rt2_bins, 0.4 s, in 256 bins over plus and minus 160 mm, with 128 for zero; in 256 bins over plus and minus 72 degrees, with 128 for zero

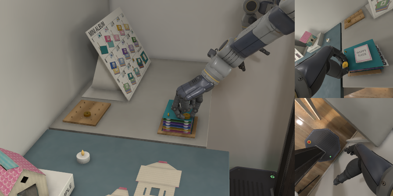R 102 -168 878, -65 4 -76, 76 7 -64, 96, tips 15 -12 123, 21 106 124, 4 106 125, -13 107 122, -28 104 102. L 341 335 870, 2 1 -100, -95 -30 -2, 16, tips 16 -31 124, 24 -62 126, 6 -62 125, -10 -41 57, -22 -41 52. Base. Camera 273 1249 1401, 19 -87 -46, -98 -21 0

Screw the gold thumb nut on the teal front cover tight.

0 128 128 128 128 128 128 0 128 128 128 128 128 128 128 128 128 128 128 128 128 128 128 128 128 128 128 128 47 252 128 128 128 128 129 127 128 128 128 128 128 128 128 127 127 128 128 128
